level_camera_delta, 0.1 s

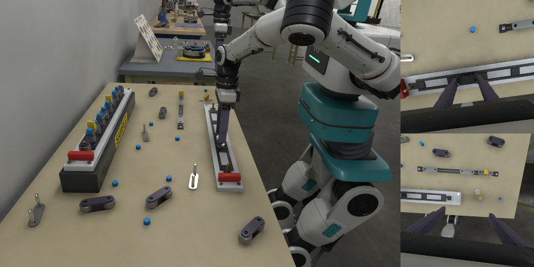R 90 292 1206, 0 100 0, 3 0 100, 128. L 92 433 830, 0 100 0, -5 0 100, 58. Base. Camera 479, 2 46 89, 100 -5 0

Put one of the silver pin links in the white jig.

R500500500 L500504500500500500488
